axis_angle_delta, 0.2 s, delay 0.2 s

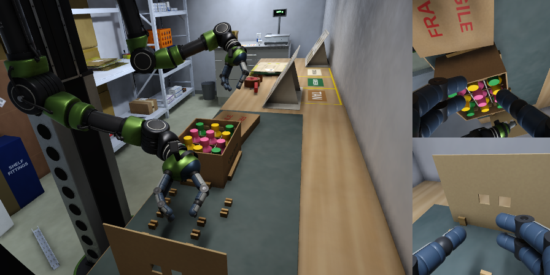R 528 -347 129, 35 -87 -33, -93 -37 -1, 31, tips 0 -24 146, 12 24 147, -12 23 147. L 495 237 227, 3 -55 -84, 93 -29 23, 30, tips 0 24 145, 12 -23 146, -12 -23 147. Base. Camera 734 -698 496, -33 83 -45, 94 33 -7

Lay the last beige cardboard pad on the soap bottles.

right position: 1.8 -5.5 -2.0; rotation: -0.33 0.66 -0.68 25.9; gripper: 3.1; thumb: 0.0 0.0 0.0; index: 0.0 -0.1 0.0; middle: 0.0 -0.1 0.0
left position: 0.0 0.0 0.0; thumb: 0.0 0.0 0.0; index: 0.0 0.0 0.0; middle: 0.0 0.0 0.0
